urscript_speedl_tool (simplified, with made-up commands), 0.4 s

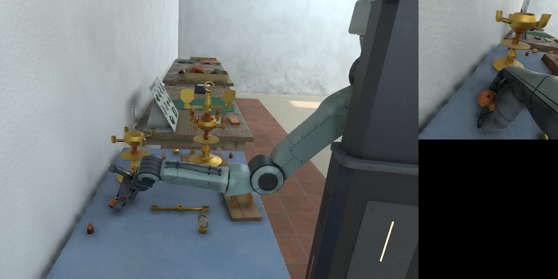R -293 597 914, -48 87 -6, -11 1 99, 28, tips 22 23 131, 22 90 131, 8 52 82, -13 48 73. Base. Camera 602, 2 35 94, 100 -5 0

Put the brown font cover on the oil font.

speedl(in_tool([0.004, 0.001, -0.009, 0.00, 0.00, 0.00]), a=5)
rq_move(225)
set_thumb([0.000, 0.000, 0.000])
set_index([0.000, 0.000, 0.000])
set_middle([0.000, 0.000, -0.008])
set_ring([0.000, 0.003, -0.008])
set_base([0.000, 0.000, 0.000])
